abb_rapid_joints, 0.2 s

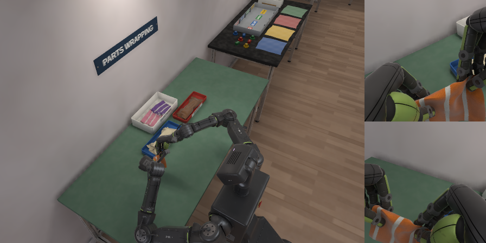R joints 91 45 -78 112 65 -61 78, 523 -56 199, 7 47 -88, 99 5 11, 0, tips 15 36 125, 23 50 126, 4 51 125, -12 47 122, -28 49 110. L joints 67 23 -48 109 44 -90 66, 523 20 180, 7 -36 -93, -99 5 -10, 0, tips 14 -38 125, 20 -53 126, 4 -52 126, -13 -47 122, -27 -49 110. Torso joints 346. Base. Camera -75 618 1407, 37 -57 -73, -85 -53 -1
T_ROB_R: MoveAbsJ [91.3,44.6,-78.1,111.8,64.6,-61.0,78.1], vmax, fine, tool0;
T_ROB_R: g_MoveTo 0.0;
T_ROB_R: Set_thumb [15.4,35.9,124.7];
T_ROB_R: Set_index [23.4,49.7,125.6];
T_ROB_R: Set_middle [4.4,50.6,125.2];
T_ROB_R: Set_ring [-12.3,47.0,121.7];
T_ROB_R: Set_little [-27.6,49.3,109.5];
T_ROB_L: MoveAbsJ [66.6,23.2,-48.1,109.1,44.2,-90.4,65.6], vmax, fine, tool0;
T_ROB_L: g_MoveTo 0.0;
T_ROB_L: Set_thumb [14.4,-38.3,125.4];
T_ROB_L: Set_index [20.4,-53.0,126.2];
T_ROB_L: Set_middle [3.9,-51.6,126.2];
T_ROB_L: Set_ring [-12.8,-47.2,122.0];
T_ROB_L: Set_little [-27.3,-48.8,109.6];
Set_torso [345.5];
Set_base [0.0,0.0,0.0];

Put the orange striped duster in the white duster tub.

T_ROB_R: MoveAbsJ [91.2,45.1,-78.0,111.7,64.9,-60.6,77.6], vmax, fine, tool0;
T_ROB_R: Set_thumb [16.6,55.0,117.8];
T_ROB_R: Set_index [20.1,37.7,121.1];
T_ROB_R: Set_middle [3.9,45.7,123.2];
T_ROB_R: Set_ring [-12.3,46.6,121.5];
T_ROB_R: Set_little [-27.5,49.3,109.5];
T_ROB_L: MoveAbsJ [66.8,22.8,-48.3,108.7,44.0,-90.4,65.6], vmax, fine, tool0;
T_ROB_L: Set_thumb [16.9,-61.1,116.3];
T_ROB_L: Set_index [19.6,-38.6,120.3];
T_ROB_L: Set_middle [4.5,-45.1,123.0];
T_ROB_L: Set_ring [-12.8,-47.0,122.0];
T_ROB_L: Set_little [-27.1,-49.2,109.6];
Set_base [5.9,-23.6,0.0];
